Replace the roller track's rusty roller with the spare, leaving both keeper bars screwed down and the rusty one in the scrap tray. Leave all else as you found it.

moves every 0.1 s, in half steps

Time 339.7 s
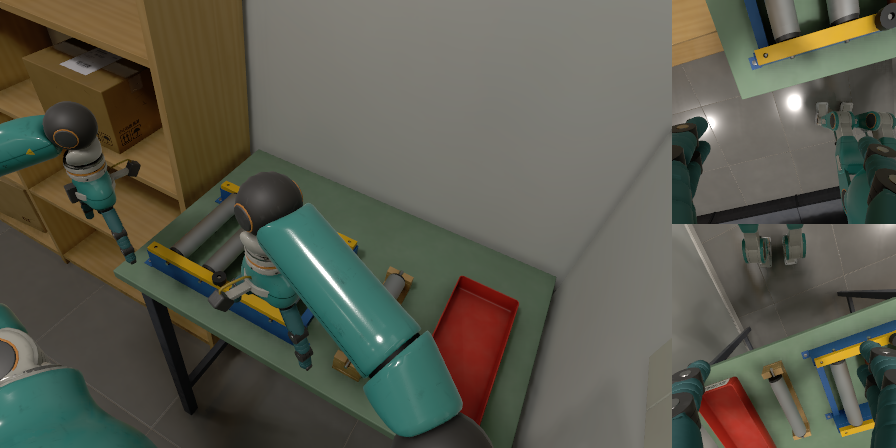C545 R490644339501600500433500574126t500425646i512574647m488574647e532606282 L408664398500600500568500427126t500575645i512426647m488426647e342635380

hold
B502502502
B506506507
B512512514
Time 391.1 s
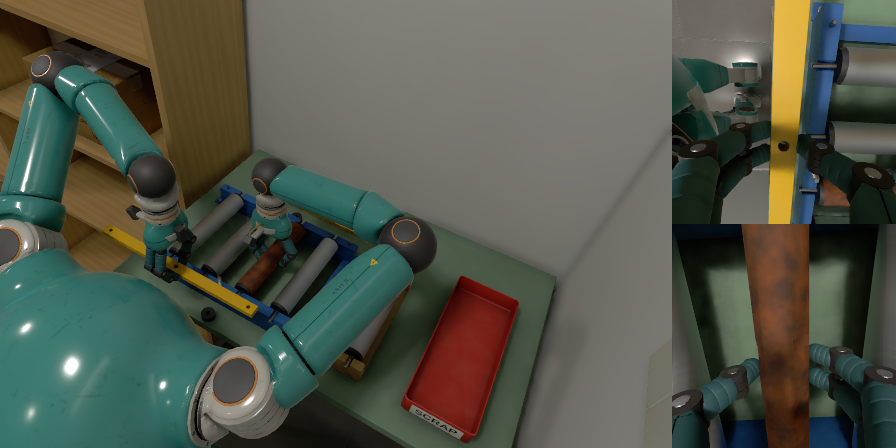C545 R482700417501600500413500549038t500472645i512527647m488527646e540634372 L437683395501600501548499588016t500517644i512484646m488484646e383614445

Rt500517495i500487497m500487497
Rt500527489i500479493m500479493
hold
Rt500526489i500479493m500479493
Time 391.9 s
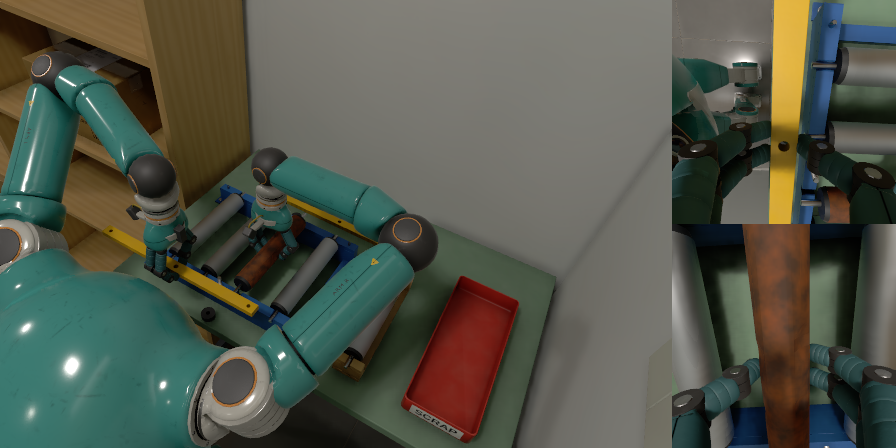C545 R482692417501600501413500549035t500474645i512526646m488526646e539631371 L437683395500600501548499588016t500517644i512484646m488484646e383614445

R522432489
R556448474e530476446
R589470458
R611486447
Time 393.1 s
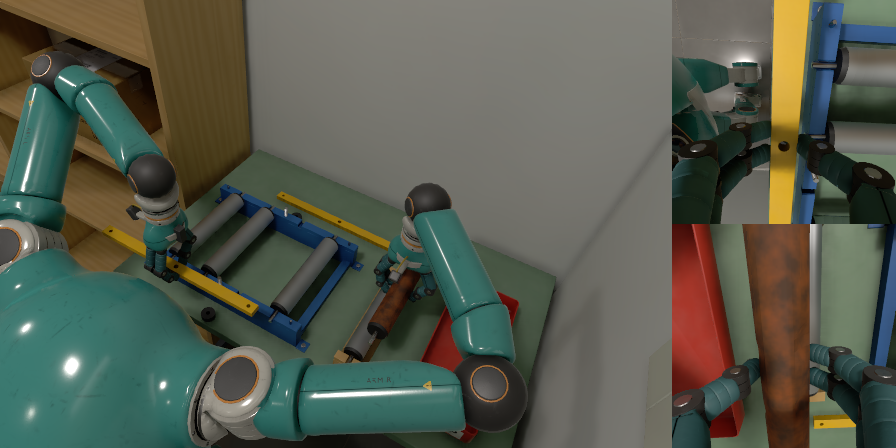C545 R552683384501600500413500550035t500474645i512526646m488526646e559635313 L437683395501600501548499588016t500517644i512484646m488484646e383614445

R626500441
R626500441501500498500
R618508445
R602522453
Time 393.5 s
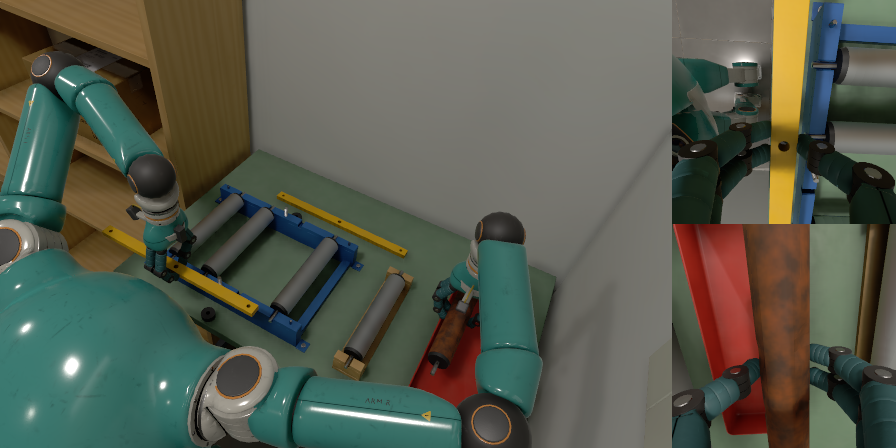C545 R578685371501600501413500550035t500474645i512526646m488526646e558638301 L437683395501600501548499588016t500517644i512484646m488484646e383614445

R574532466
R541534482
R516526496
R502512500
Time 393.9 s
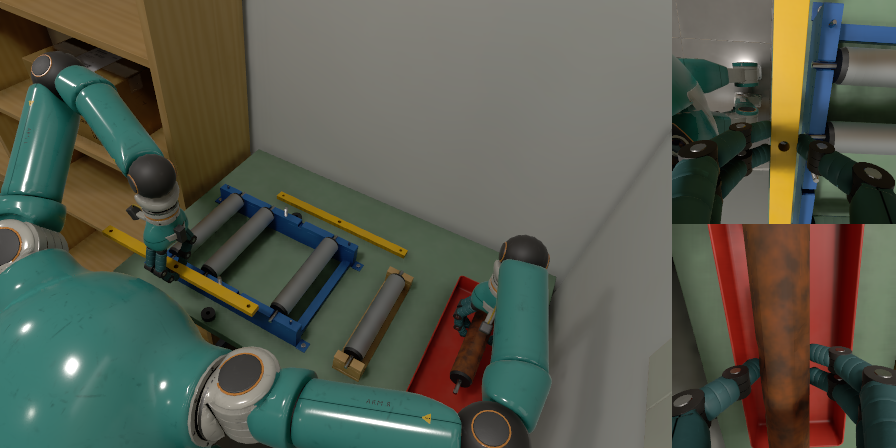C545 R586691368501600501413501550035t500474645i512526646m488526646e558639299 L437683395500600501548499588016t500517644i512484646m488484646e383614445

hold
hold
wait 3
R498500500
hold
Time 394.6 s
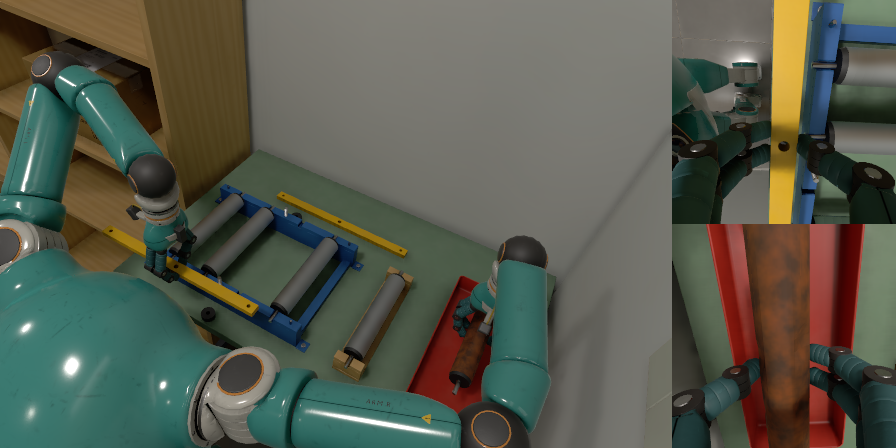C545 R586692368501600501413501549035t500474645i512526646m488526646e558639299 L437683395500600501548499588016t500517644i512484646m488484646e383614445

hold
hold
R491506498
R485516495
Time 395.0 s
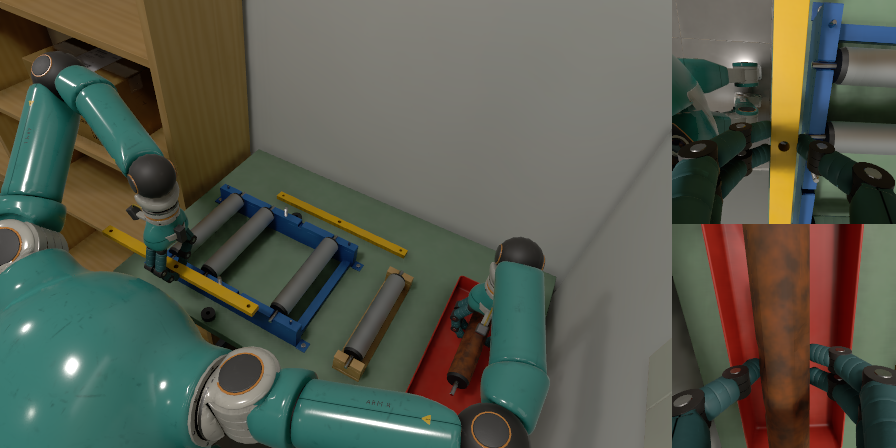C545 R585693368501600501413501549035t500474645i512526646m488526646e558639298 L437683395500600501548499588016t500517644i512484646m488484646e383614445

R488536495
R495552497
R500550500
R500542500t500518494i500485496m500485496
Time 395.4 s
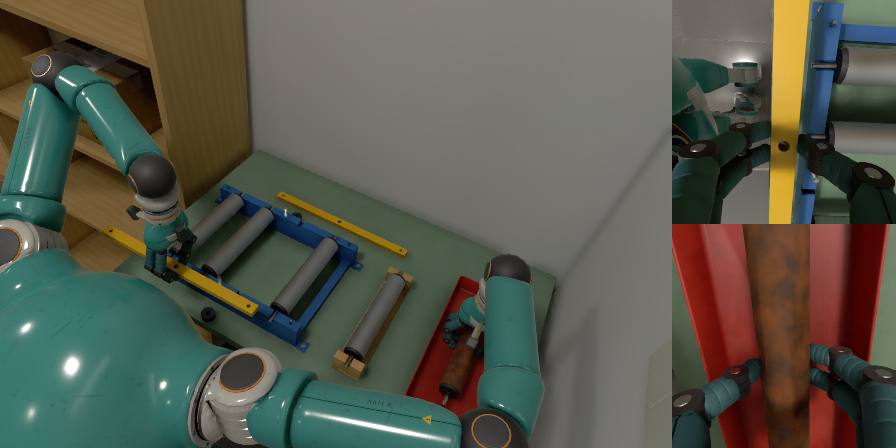C545 R584703367501600501413501550035t500474645i512526646m488526646e557640297 L437683395500600501548499588016t500517644i512484646m488484646e383614445

R500530500t500506499i500495499m500495499
R500520500t500499500i500501500m500501500
R500508500t500498500i500502500m500502500
Rt500497500i500503500m500503500
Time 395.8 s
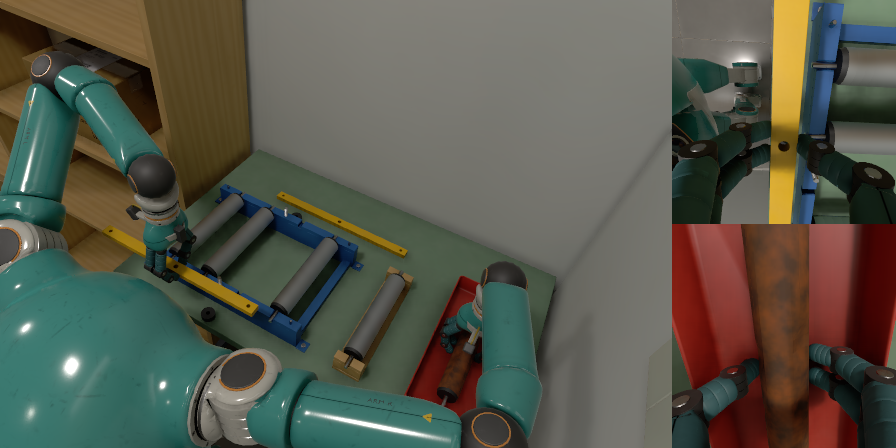C545 R584707367501600501413501550040t500471645i512528647m488528646e558641298 L437683395501600501548499588016t500517644i512484646m488484646e383614445

R500502500t500497500i500504500m500504500
Rt500494500i500506500m500505500
hold
Rm500503500
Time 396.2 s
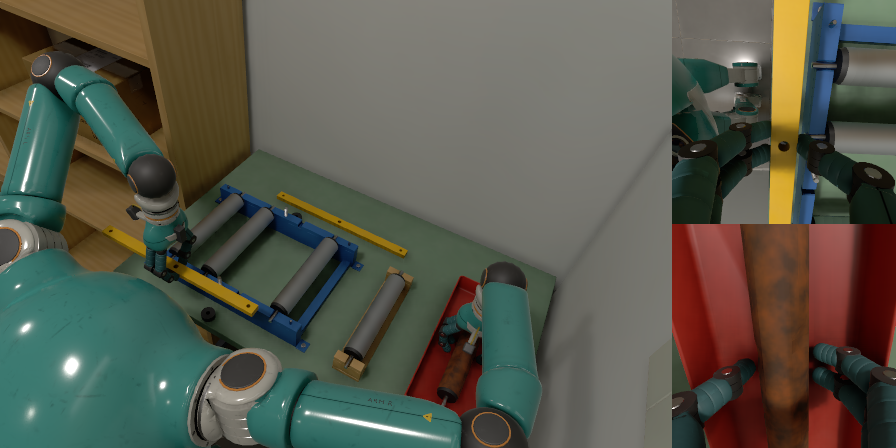C545 R584707367501600501413501549050t500466645i512534647m488533646e558641298 L437683395501600501548499588016t500517644i512484646m488484646e383614445

R500490500
R500474500
R498454499
R496432499
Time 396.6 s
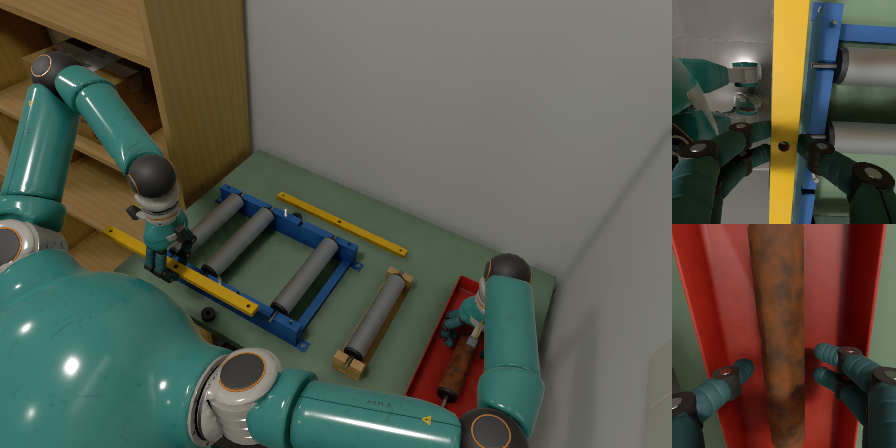C545 R584700367502600501413501549052t500465645i512534647m488534646e557640297 L437683395500600501548499588016t500517644i512484646m488484646e383614445

R481428507t500496500i500504500m500504500
R459442516
R432464526
R410482536
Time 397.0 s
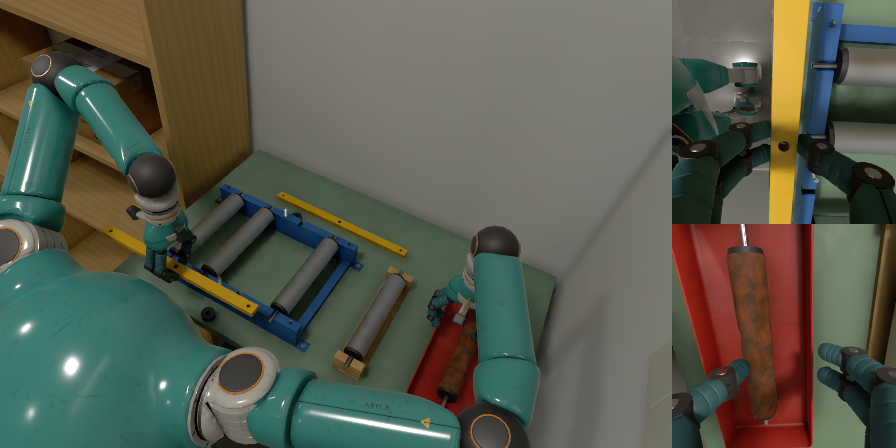C545 R573689371502600501413501550059t500461645i512538647m488537646e557639298 L437683395500600501548499588016t500517644i512484646m488484646e383614445

R397494541
R395500542e506492534
R398502539499498502500e506486542
R400502538
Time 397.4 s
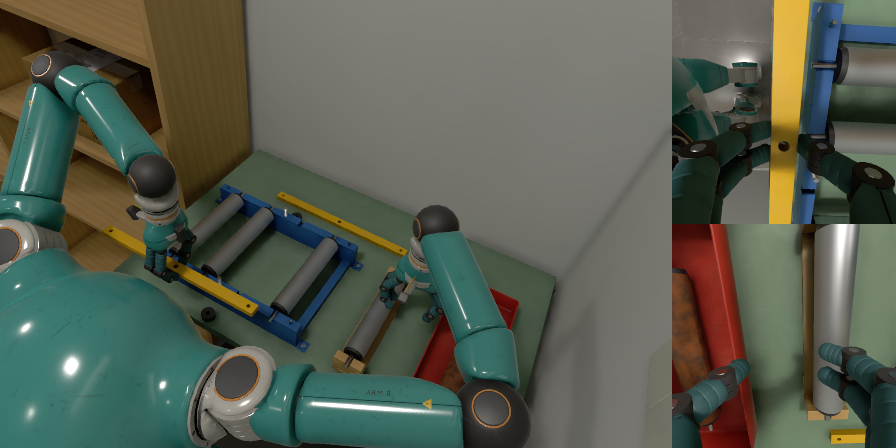C545 R550689380502600500413501549059t500461645i512538646m488538646e559637306 L437683395501600501548499588016t500517644i512484646m488484646e383614445

R417508532500500502500
R443512522
R472510511
R491504504
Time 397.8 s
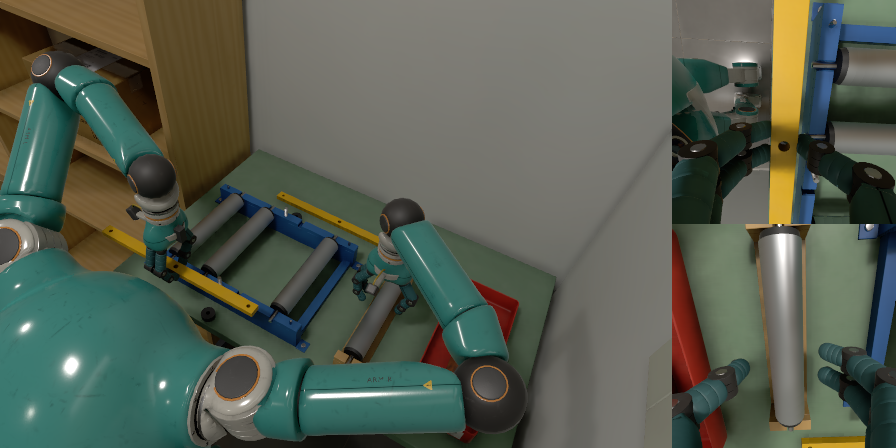C545 R539691385502600501413501549059t500461645i512538646m488538646e560636313 L437683395500600501548499588016t500517644i512484646m488484646e383614445

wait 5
R502500500
hold
hold
hold
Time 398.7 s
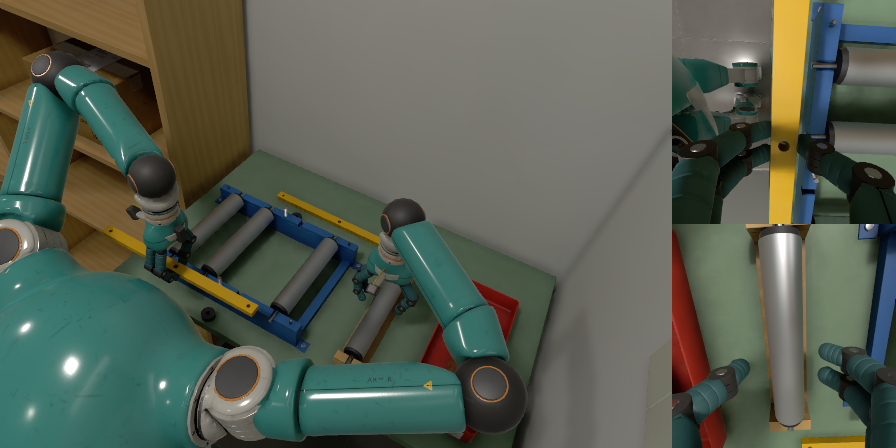C545 R540691385501600501413501549059t500461645i512538646m488538646e560636313 L437683395501600501548499588016t500517644i512484646m488484646e383614445

R498518499
R495538497t500504500i500496500m500496500
R495546497t500512500i500488500m500488500
R498546499i500488500
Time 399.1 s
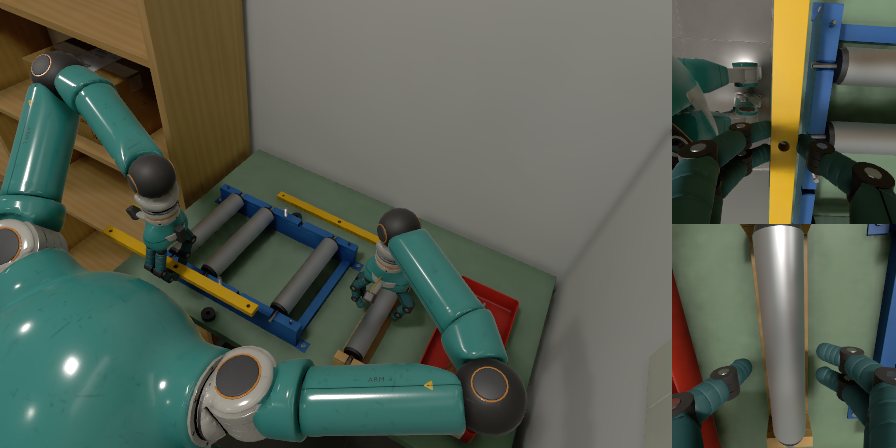C545 R539697384501600501413501549051t500465645i512534647m488534646e560638313 L437683395501600501548499588016t500517644i512484646m488484646e383614445

R500538500t500501500i500499500m500499500
R500530500t500508499i500494499m500494499
R500516500t500518495i500486497m500486497
R500504500t500528490i500478494m500478494
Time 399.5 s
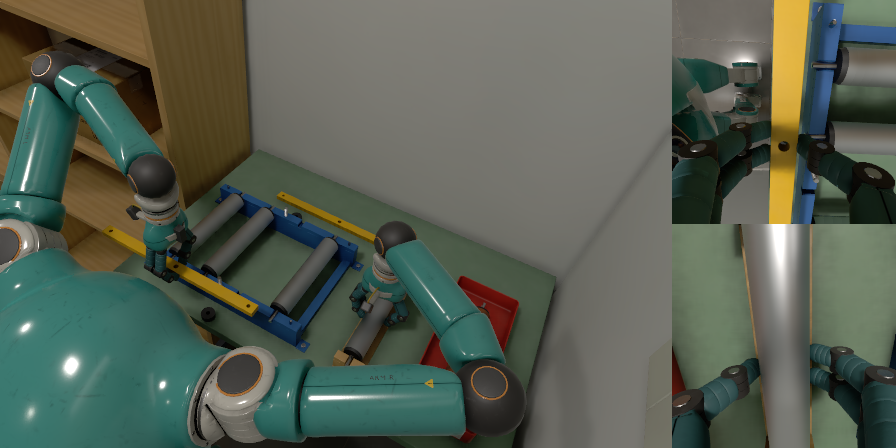C545 R539704384501600501413501549037t500473645i512527646m488527646e560639313 L437683395501600501548499588016t500517644i512484646m488484646e383614445

Rt500527489i500478493m500478493
Ri500478493m500478493
R500498500t500524491i500480494m500479494
R500482500m500480494
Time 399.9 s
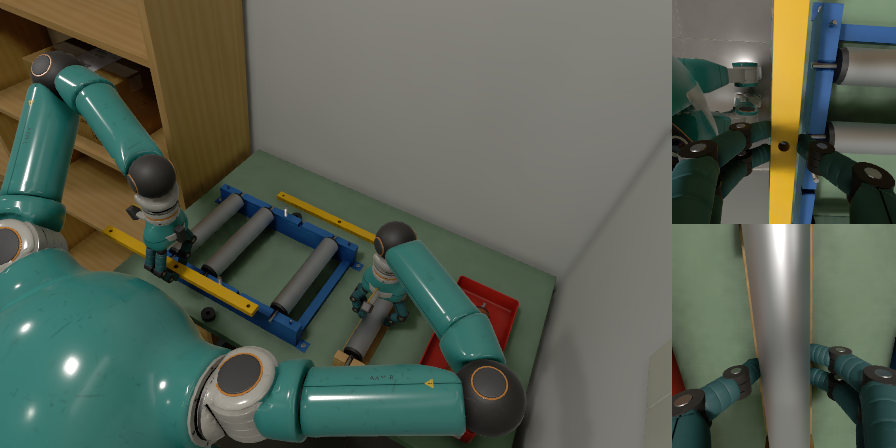C545 R539704384501600501413501549035t500474645i512526646m488527646e560639313 L437683395501600501548499588016t500517644i512484646m488484646e383614445

R500460500t500523491i500481494
R498434500m500481494
R494414501t500522492
R478420509e494476518
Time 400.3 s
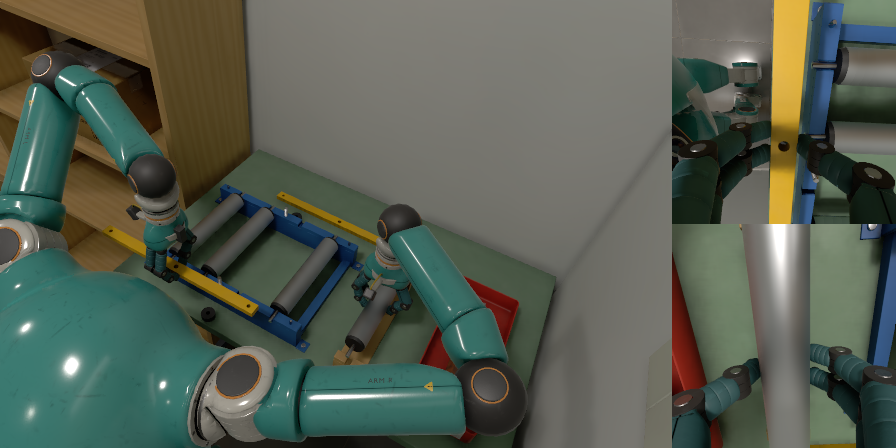C545 R538691384501600501413501549035t500474645i512526646m488527646e560637313 L437683395500600501548499588016t500517644i512484646m488484646e383614445

R458440522e495474538
R431464539e495480567
R410484552e490478589
R400496557
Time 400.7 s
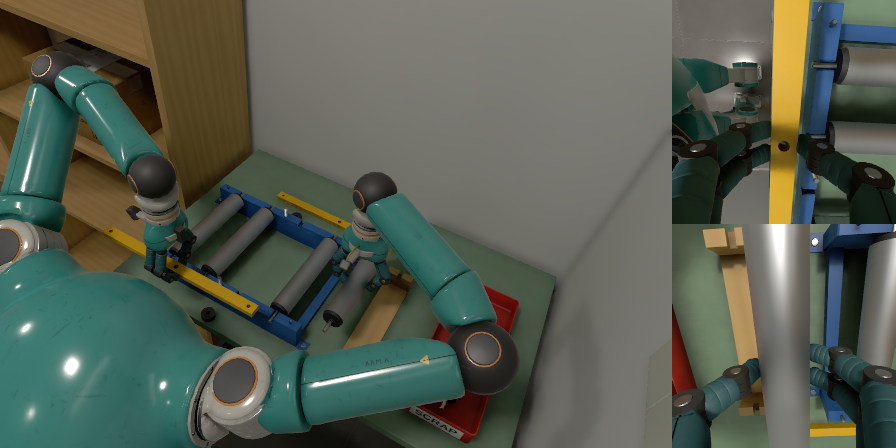C545 R525683392501600501413501549035t500474645i512526646m488527646e558632327 L437683395500600501548499588016t500517644i512484646m488484646e383614445

R397498558
R397500558
R398498557e457482603
R398498557e448480599
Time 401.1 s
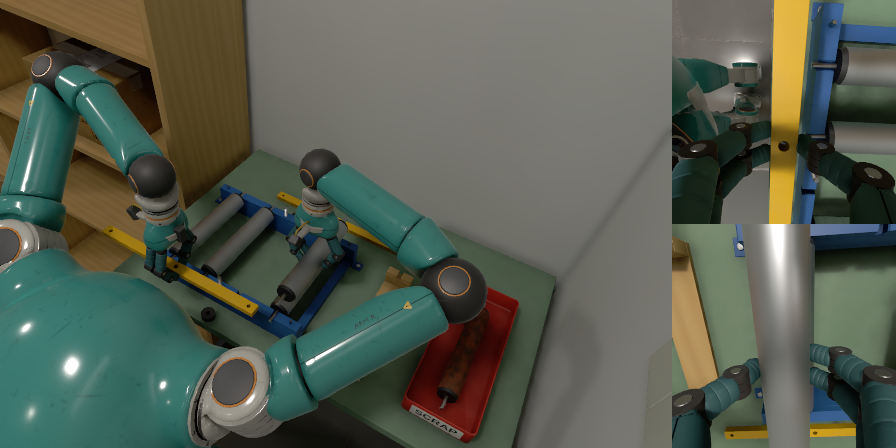C545 R502682405502600501413501549035t500474645i512526646m488527646e551628350 L437683395500600501548499588016t500517644i512484646m488484646e383614445

R402500556e442486594
R415512549500500502500e449496578
R435526536e459504559
R464532521 Lt500476489m500522489
